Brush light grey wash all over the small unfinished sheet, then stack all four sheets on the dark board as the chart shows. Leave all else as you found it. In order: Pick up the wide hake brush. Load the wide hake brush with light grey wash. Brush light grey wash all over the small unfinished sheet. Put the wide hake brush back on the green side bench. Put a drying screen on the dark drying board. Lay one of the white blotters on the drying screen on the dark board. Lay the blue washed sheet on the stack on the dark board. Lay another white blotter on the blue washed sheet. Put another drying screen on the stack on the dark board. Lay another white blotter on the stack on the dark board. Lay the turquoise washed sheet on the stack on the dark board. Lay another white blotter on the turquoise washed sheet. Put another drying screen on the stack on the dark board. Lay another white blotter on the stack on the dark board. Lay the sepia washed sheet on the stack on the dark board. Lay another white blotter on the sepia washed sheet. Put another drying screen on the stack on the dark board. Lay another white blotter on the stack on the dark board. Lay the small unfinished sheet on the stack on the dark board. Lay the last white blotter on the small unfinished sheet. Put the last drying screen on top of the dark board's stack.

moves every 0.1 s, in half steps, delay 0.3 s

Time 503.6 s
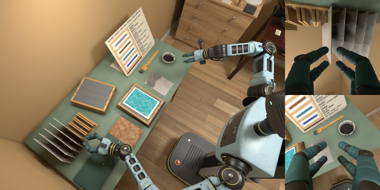C564 R580702415447574541581528552024t518480631i519520631m481520631r481480631e683675406 L433731291405510528472500404016t518516631i519484631m481484631r481516631e533699221

L481500514
hold
hold
hold
hold
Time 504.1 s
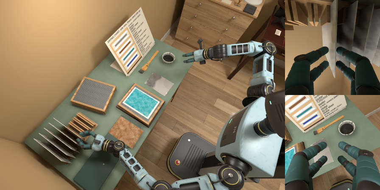C564 R580702415447574541581528552024t518480631i519520631m481520631r481480631e683675406 L426732295404508528472500404016t518516631i519484631m481484631r481516631e531702230

Lt500495500i500505500m500505500r500495500
hold
Lt500495500i500505500m500505500r500494500
Lt500495500i500505500m500505500r500494500
Lt500495500i500505500m500505500r500494500
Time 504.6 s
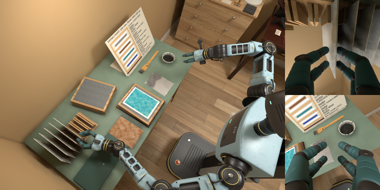C564 R580702414447574541581528552024t518480631i519520631m481520631r481480631e683675406 L426732295404508528472500404009t518512631i519487631m481487631r481512631e531702231

Lt500495500i500505500m500505500r500495500
Lt500498499i500502499m500502499r500498499
Lt500493496i500510495m500511494r500490494
Lt500488493i500518490m500520489r500481489
Lt500484491i500523486m500524486r500477486
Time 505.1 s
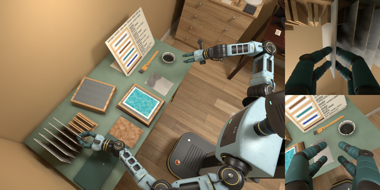C564 R580702414447574541581528552024t518480631i519520631m481520631r481480631e683675406 L426732295404508528472500404000t518508632i519492632m481491632r481507632e531702231

Lt500485492i500521488m500523487
hold
hold
hold
L503496497500502500500
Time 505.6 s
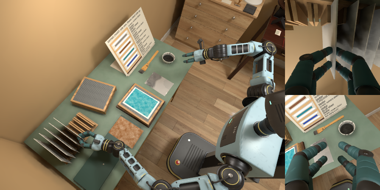C564 R580702414447574541581528552024t518480631i519520631m481520631r481480631e683675406 L425732295404508528472500404000t518507630i519494630m481493630r481506631e531702231

L509484495500510500500
L513470488500520500500
L521458485500528500500
L525450480500530500500
L530446480500530500500
